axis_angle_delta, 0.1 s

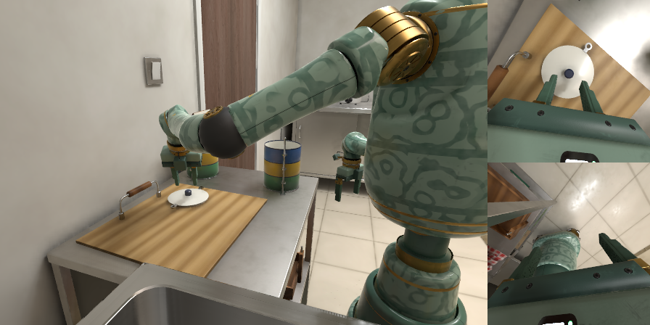R 362 -196 773, 0 0 -100, 0 -100 0, 110. L 532 413 920, 28 -19 -94, -57 -82 0, 44. Base. Camera -239 749 1251, 77 -56 -31, -59 -81 0

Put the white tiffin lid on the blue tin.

right position: 0.0 0.0 0.0
left position: 0.6 -0.5 -1.9; rotation: -0.52 -0.41 0.75 0.5
base: 0.0 0.0 0.0
